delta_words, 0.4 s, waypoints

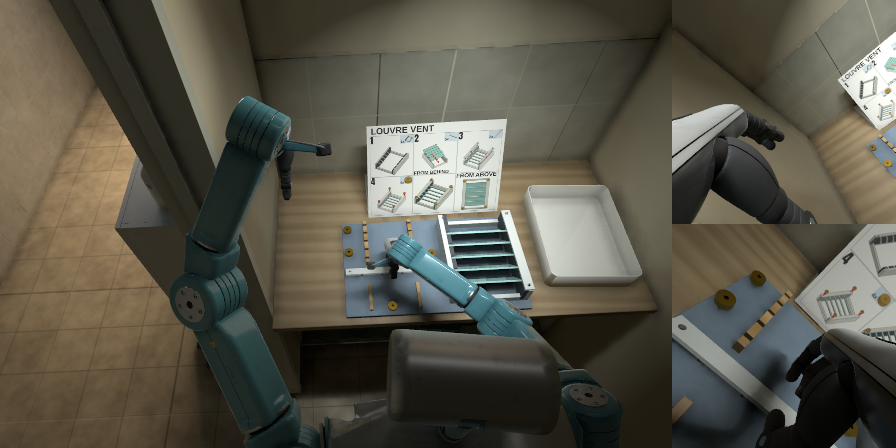R 117 1172 661, 1 99 -14, -3 14 99, 22, tips 16 21 106, 17 73 107, 6 44 74. L -116 613 554, 0 100 0, 12 0 -99, 96, tips 15 12 123, 21 -106 124, 4 -106 125. Base. Camera 1216, -3 82 57, 100 4 0

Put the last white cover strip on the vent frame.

R right 1 down 35 tipaway 0 open 1t500500500i500500500m500500500 L right 0 B500500500
